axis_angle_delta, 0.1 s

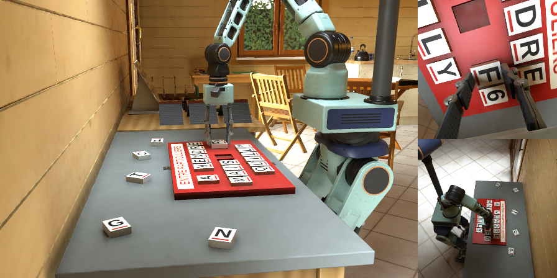R 352 -105 39, -1 0 -100, 100 0 -1, 53. Base. Camera 550 1231 359, -12 -97 -23, -99 12 0

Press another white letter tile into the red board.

position: 0.0 0.0 -0.8; rotation: -0.82 -0.48 -0.31 0.1; gripper: 4.4
base: 0.0 0.0 0.0
